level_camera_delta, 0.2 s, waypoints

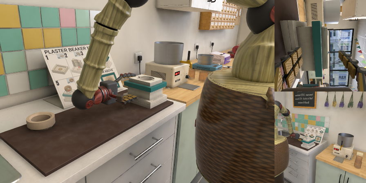R -18 291 942, 64 5 77, 3 -100 4, 92. Camera 403, 1 32 95, 100 -2 0

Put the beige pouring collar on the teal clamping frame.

R497494497481501516524
